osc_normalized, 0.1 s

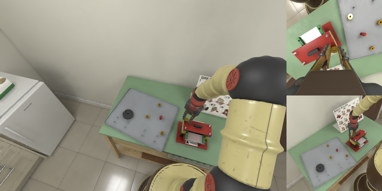R 459 -140 171, 1 0 -100, 70 72 0, 26. Base. Camera 52 185 974, 62 -4 -79, -6 -100 0

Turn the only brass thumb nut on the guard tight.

[0.000, 0.000, 0.000, 0.000, 0.000, 0.000, 1.00, 0.000, 0.000, 0.000]
